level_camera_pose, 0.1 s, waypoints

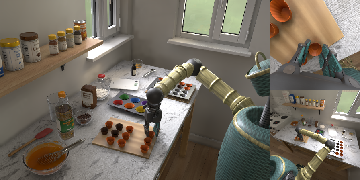R 124 865 1107, -1 100 0, 96 1 27, 38. Base. Camera 913, 2 48 88, 100 -4 0
R531716527499600500596501527038 B500500500

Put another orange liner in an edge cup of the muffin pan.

R531710528499600500596501527037 B499500500
